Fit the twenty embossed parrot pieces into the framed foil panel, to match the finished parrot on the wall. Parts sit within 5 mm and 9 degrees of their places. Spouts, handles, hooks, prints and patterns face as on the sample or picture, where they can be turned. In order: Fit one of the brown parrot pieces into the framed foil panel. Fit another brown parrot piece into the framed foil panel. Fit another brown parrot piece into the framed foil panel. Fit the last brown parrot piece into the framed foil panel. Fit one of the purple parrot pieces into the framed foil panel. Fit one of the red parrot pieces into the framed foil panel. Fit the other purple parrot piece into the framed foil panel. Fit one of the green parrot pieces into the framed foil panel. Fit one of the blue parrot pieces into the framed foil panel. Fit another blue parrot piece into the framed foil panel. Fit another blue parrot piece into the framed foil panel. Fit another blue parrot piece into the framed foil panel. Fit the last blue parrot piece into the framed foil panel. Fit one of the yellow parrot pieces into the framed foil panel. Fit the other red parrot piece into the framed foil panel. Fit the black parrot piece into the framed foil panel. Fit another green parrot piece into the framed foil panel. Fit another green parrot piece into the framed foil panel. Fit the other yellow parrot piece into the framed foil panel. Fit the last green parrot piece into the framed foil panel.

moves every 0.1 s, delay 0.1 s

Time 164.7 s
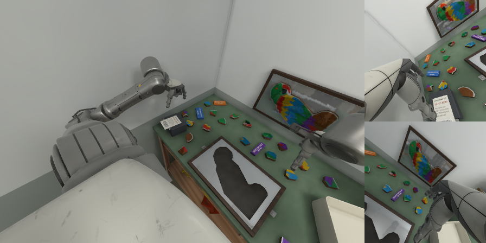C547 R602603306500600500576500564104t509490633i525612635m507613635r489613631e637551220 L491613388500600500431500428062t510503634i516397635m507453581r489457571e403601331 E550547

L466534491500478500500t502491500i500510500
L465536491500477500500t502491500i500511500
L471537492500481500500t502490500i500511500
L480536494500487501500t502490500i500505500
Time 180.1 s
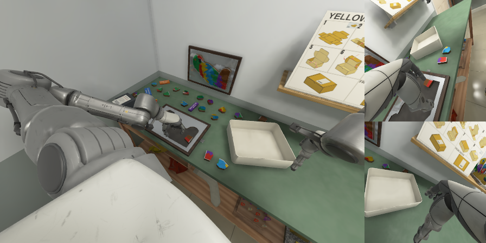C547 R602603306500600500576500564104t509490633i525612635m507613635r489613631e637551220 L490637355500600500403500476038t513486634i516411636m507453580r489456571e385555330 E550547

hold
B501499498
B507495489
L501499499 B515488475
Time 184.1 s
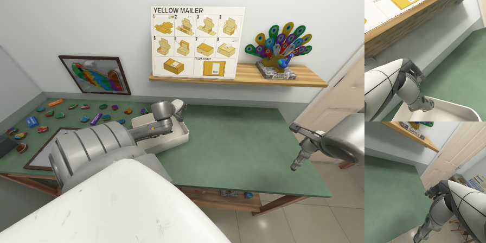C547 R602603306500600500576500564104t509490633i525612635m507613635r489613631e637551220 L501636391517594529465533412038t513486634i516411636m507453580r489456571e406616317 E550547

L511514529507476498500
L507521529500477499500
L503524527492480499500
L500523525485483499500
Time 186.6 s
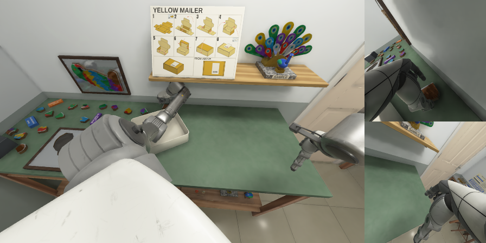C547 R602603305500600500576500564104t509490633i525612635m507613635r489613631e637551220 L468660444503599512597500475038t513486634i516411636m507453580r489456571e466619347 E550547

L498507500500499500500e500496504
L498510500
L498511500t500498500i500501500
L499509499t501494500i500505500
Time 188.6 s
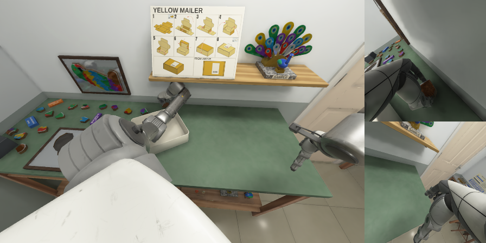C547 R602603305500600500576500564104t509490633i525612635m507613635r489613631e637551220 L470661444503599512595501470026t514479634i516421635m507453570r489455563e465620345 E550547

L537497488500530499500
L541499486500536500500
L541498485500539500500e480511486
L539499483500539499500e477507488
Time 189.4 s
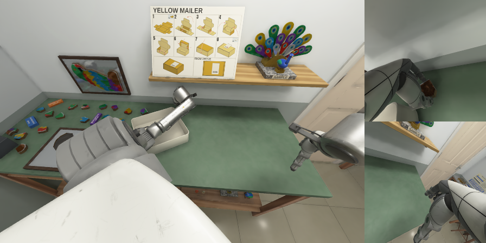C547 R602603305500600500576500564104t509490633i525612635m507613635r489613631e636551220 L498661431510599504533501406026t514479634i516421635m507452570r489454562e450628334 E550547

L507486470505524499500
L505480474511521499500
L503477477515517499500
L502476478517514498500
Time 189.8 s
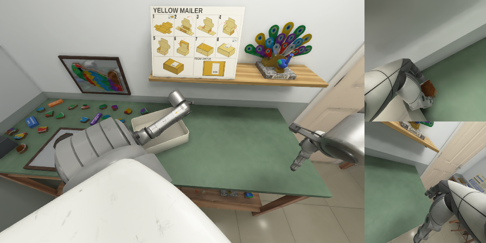C547 R602603306500600500576500564104t509490633i525612635m507613635r489613631e637551220 L503654419512599511494511401026t514479634i516421635m507452570r489454562e434629325 E550547

L501476478519512496500t500492499
L500476478519511495500
L497476476515511496500t500492499e472498476
L493477474510512497500t500492499
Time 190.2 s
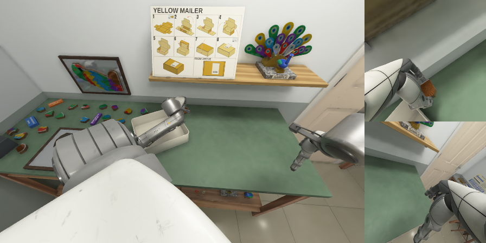C547 R602603306500600500576500564104t509490633i525612635m507613635r489613631e637551220 L504646412519593531480534408026t514479634i516421635m507452570r489454562e426631315 E550547

L487481470505515498500t500493499
L481486466500517499500t500493499
L477490463493518502500t500493499i501507499
L476493462487518506500t500492499
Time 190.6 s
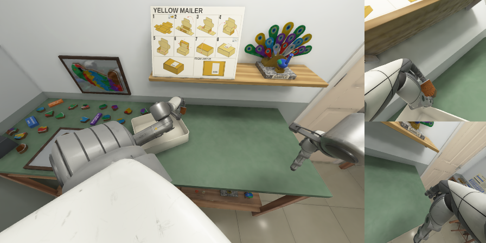C547 R602603306500600500576500564104t509490633i525612635m507613635r489613631e637551221 L499638400528590534463543418026t514479634i516421635m507452570r489454562e408623308 E550547

L478496462485518509500t500492499
L479497462485519511500t500493499
L480498463485519512500t500493499
L481498462486519512500t500493499e480412528
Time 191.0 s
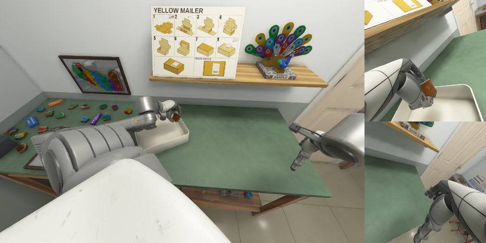C547 R602603306500600500576500564104t509490633i525612635m507613635r489613631e637551220 L490637383523597510438522425026t514479634i516421636m507452570r489454562e387594314 E550547

L482498460490519510500t500492499e488422520
L482498460493518508500t500492499e492437510
L483499462496517504500t500492499e494453501
L486499467498514502500t500493499e495462498
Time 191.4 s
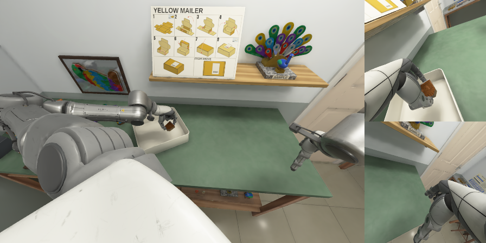C547 R602603306500600500576500564104t509490633i525612635m507613635r489613631e637551220 L481636365507599491417501445026t514479634i516421636m507452570r489454562e379559319 E550547

L490499477499510501500t500493499e497476498
L494499486499506500500t500492499e500485501
L497499493500503500500t500492499
Lt500492499
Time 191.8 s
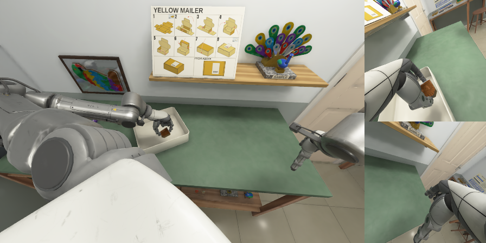C547 R602603306500600500576500564104t509490633i525612635m507613635r489613631e637551221 L477636356505599489410500456026t514479634i516421636m507452570r489454562e377552318 E550547

Lt500493499
Lt500493499
Lt500492499
Lt500492499 B496505503
Lt500492499 B489513509
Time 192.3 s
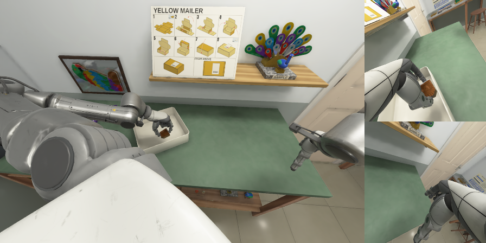C547 R602603306500600500576500564104t509490633i525612635m507613635r489613631e636551221 L477637356505599489410500457026t514479634i516421636m507452570r489454562e376552318 E550547

Lt500493499 B481523516
Lt500493499 B474531522
Lt500493499 B468539527
Lt500492499 B463544531
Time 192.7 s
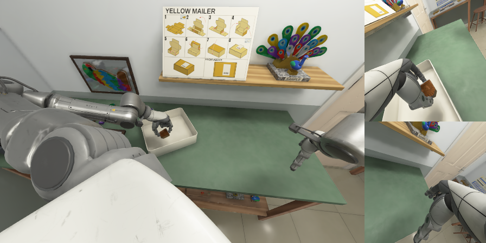C547 R601603306500600500576500565104t509490633i525612635m507613635r489613631e633551223 L476636356505599489410499457026t514479634i516421636m507452570r489454562e372552317 E550547

Lt500492499 B460548533
Lt500493499 B457550535
B456551536
Lt500493499 B458549535
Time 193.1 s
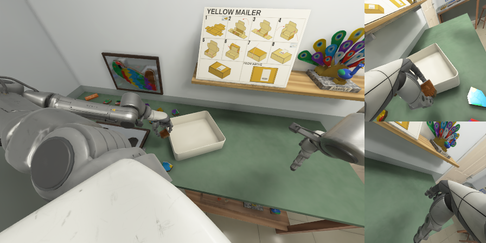C547 R602603306500600500576500564104t509490633i525612635m507613635r489613631e637551220 L477637356505599489410500457026t514479634i516421636m507452570r489454562e377552317 E550547

Lt500492499 B461546533
Lt500492499 B465541529
Lt500493499 B471535525
B478527519
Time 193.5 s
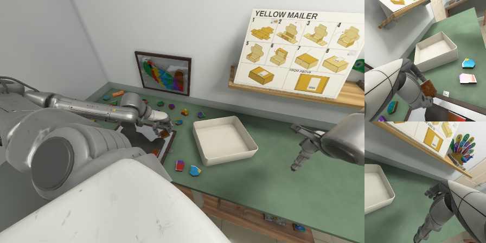C547 R603603305500600499576500564104t509490633i525612635m507613635r489613631e636552221 L478637356505599489410500457026t514479634i516421636m507452570r489454562e376553317 E550547

Lt500493499 B485518513
Lt500492499 B493508506
hold
hold
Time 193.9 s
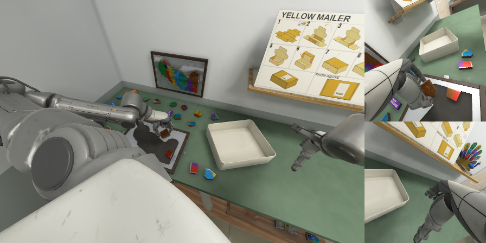C547 R603603305500600499577500564104t509490633i525612635m507613635r489613631e639552219 L478637356505599489410500457026t514479634i516421636m507452570r489454562e379553318 E550547

Lt500493499
hold
hold
Lt500492499
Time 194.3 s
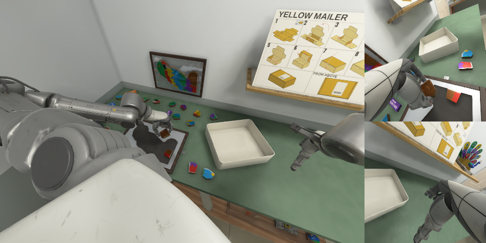C547 R602604306500600500577500564104t509490633i525612635m507613635r489613631e636552221 L477636356505599489410500457026t514479634i516421636m507452570r489454562e377552318 E550547

hold
hold
L502503502500502500500
R499499499 L504508508500504500500
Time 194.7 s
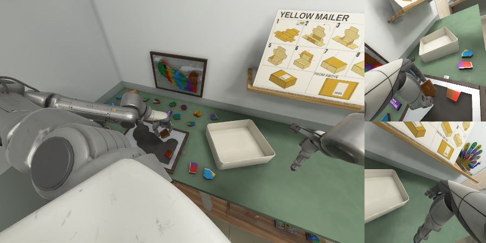C547 R602603306500600500576500564104t509490633i525612635m507613635r489613631e637552220 L477637356505599489410500457026t514479634i516421636m507452570r489454562e378552319 E550547

L508512517500509500500
L512514522500513500500
L511511519500513500500e538467547
L508506511500511500500e533470535
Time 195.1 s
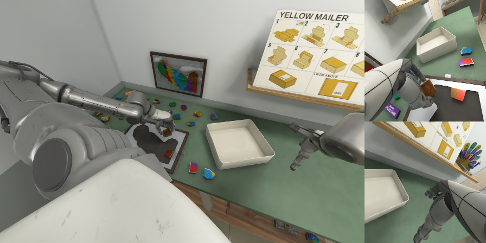C547 R602603306500600500576500564104t509490633i525612635m507613635r489613631e637551221 L481643364503599488405499470026t514479634i516421636m507452570r489454562e390542336 E550547

L506504506500510500500e533472530
L507506503500510499500e539473532
L505504506501509500500e540475529
L503502510502508501500e517496514
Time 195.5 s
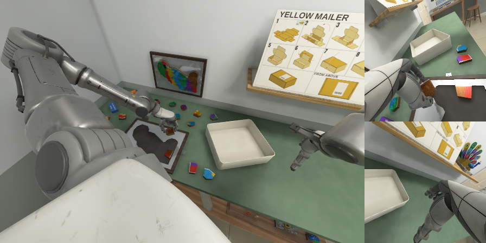C547 R602603306500600500576500564104t509490633i525612635m507613635r489613631e637551221 L484645366502599487401500484026t514479634i516421636m507452570r489454562e400534345 E550547

L504505502501513501500
L504513488499523500500
L502517476499528500500
L501518468500526499500
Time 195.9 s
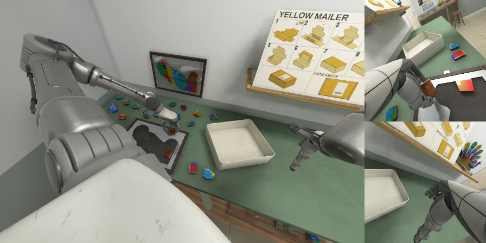C547 R602604306500600500576500564104t509490633i525612635m507613635r489613631e636552220 L485649367499599488400499504026t514479634i516421636m507452570r489454562e400543346 E550547

L499517468500520500500
L498515474500513500500
L498511483500507500500
L498506491
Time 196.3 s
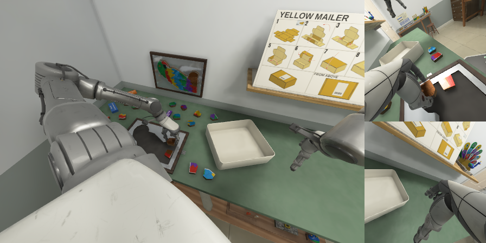C547 R602604306500600500576500564104t509490633i525612635m507613635r489613631e637552220 L485657356496599489406500534026t514479634i516421636m507452570r489454562e398557345 E550547

L499502496
hold
L500499499
hold
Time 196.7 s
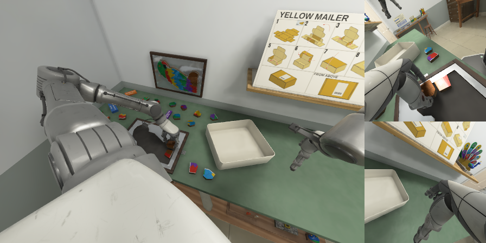C547 R602604306500600500576500564104t509490633i525612635m507613635r489613631e637552220 L485659354496599489407500536026t514479634i516421636m507452570r489454562e398559345 E550547

R500499498
L500501499
L500505498
L500508498500500501500
L500510498
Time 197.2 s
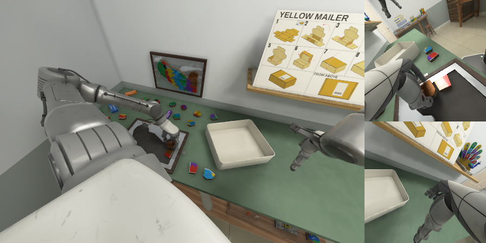C547 R602603306500600500576500564104t509490633i525612635m507613635r489613631e637552220 L485660354496599489407500536026t514479634i516421636m507452570r489454562e398560344 E550547

L500509498
L500505496
L501502495t500496499i500504499
L500501496t500499500i500501500
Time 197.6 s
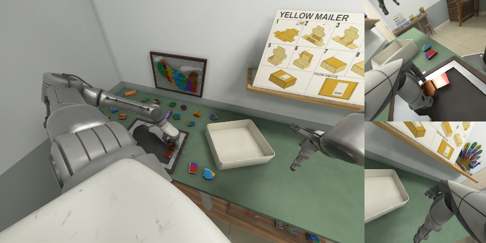C547 R602603306500600500576500564104t509490633i525612635m507613635r489613631e637552220 L485664353495599488407499536026t514479634i516421636m507452570r489454562e398565344 E550547

L500501497t500501500i500499500
hold
Lt500501500i500498500
Li500497500
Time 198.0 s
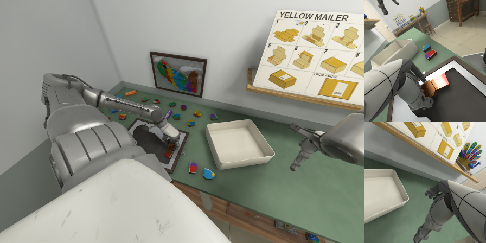C547 R602604306500600500576500564104t509490633i525612635m507613635r489613631e637552221 L485664352495599489407500536029t513481634i516421635m507452570r489454562e398565344 E550547

Lt499504500i500493501
Li500492501m500501505r500501504
Li500491501m500500506r500501506
Lt500500499i500491500m500500507r500502507
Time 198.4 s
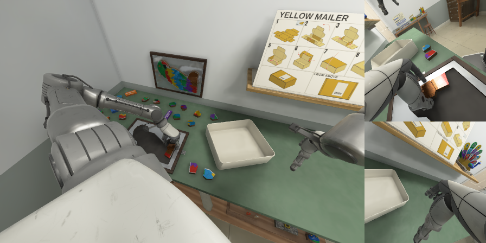C547 R602604306500600500576500564104t509490633i525612635m507613635r489613631e637552221 L485664352495599488407500536033t513485634i516418636m507453572r489455564e398565344 E550547

L500496501t500499500m500500506r500501505
L499486506501501500500t500499500
L499478515t500502500
L498478525501502500500t499506500i500497500m500500501r500500501
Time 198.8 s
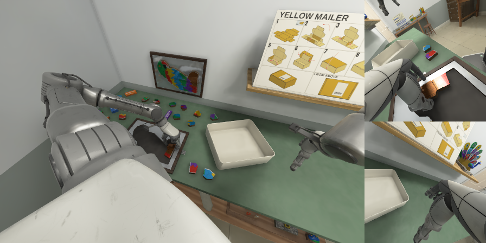C547 R602604306500600500576500564104t509490633i525612635m507613635r489613631e637552220 L485662353495599489407500536036t513484634i516410636m507453579r489457570e398563344 E550547

L496482538501503500500t499509500i500495500
L494486551501505499500t498511500i500492500
L491489559501506499500i500493500
L487492564502507500500i500496500
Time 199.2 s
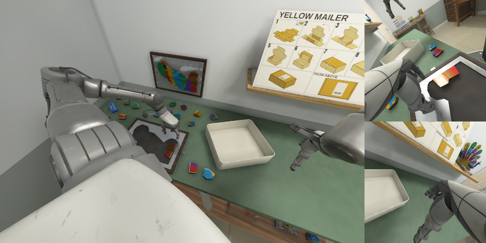C547 R602603306500600500576500564104t509490633i525612635m507613635r489613631e637552221 L483654373496599491409500542050t511494634i516403636m507453580r489457571e401563348 E550547

L480494564502508500500
L473496562502510500500e526520516
L462497554502512500500
L450498541502513500500
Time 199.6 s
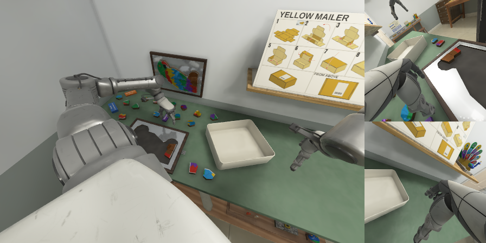C547 R602603306500600500576500564104t509490633i525612635m507613635r489613631e637551220 L473652399497600493415501553054t511497634i516401636m507453580r489457571e411571353 E550547

L439500524502514500500
L433501505502514501500
L430501490502514501500
L431501479502513501500e478482487
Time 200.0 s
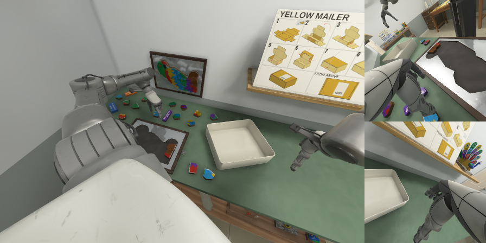C547 R602603305500600500576500564104t509490633i525612635m507613635r489613631e637551220 L448652407497600496427501569054t511497634i516401636m507453580r489457571e409571352 E550547

L433502472502513500500
L435502469501512500500
L435503468501512500500
L435504468501511500500
